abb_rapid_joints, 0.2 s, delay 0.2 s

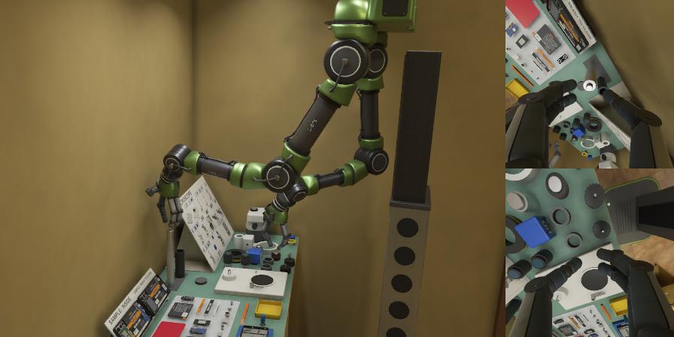R joints -45 -16 99 -35 -62 -115, 340 -39 898, -2 1 -100, -99 15 2, 22, tips 0 -20 145, 12 19 147, -12 19 146. L joints 1 22 77 20 -67 146, 651 202 1028, -4 2 -100, 87 -50 -5, 38, tips 0 28 146, 12 -27 147, -12 -27 147. Torso joints 832. Base. Camera -105 1579 1591, 31 -92 -23, -95 -32 3
T_ROB_R: MoveAbsJ [-44.8,-15.6,98.6,-34.8,-62.2,-115.4], vmax, fine, tool0;
T_ROB_R: g_MoveTo 21.9;
T_ROB_R: Set_thumb [0.0,-20.2,145.4];
T_ROB_R: Set_index [11.5,18.5,146.7];
T_ROB_R: Set_middle [-11.5,19.0,146.5];
T_ROB_L: MoveAbsJ [1.3,21.6,77.4,20.1,-67.2,146.2], vmax, fine, tool0;
T_ROB_L: g_MoveTo 37.8;
T_ROB_L: Set_thumb [0.0,28.1,145.6];
T_ROB_L: Set_index [11.5,-27.1,147.0];
T_ROB_L: Set_middle [-11.5,-26.7,147.0];
Set_torso [831.9];
Set_base [0.0,0.0,0.0];

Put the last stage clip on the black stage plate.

T_ROB_R: MoveAbsJ [-23.8,-24.1,97.5,-37.4,-50.2,-114.7], vmax, fine, tool0;
T_ROB_R: g_MoveTo 21.7;
T_ROB_R: Set_thumb [0.0,-20.5,145.8];
T_ROB_R: Set_index [11.5,18.7,147.0];
T_ROB_R: Set_middle [-11.5,18.4,146.9];
T_ROB_L: MoveAbsJ [1.3,21.7,77.3,20.1,-67.2,146.1], vmax, fine, tool0;
T_ROB_L: Set_thumb [0.0,28.3,145.6];
T_ROB_L: Set_index [11.5,-27.0,147.1];
T_ROB_L: Set_middle [-11.5,-26.6,147.1];
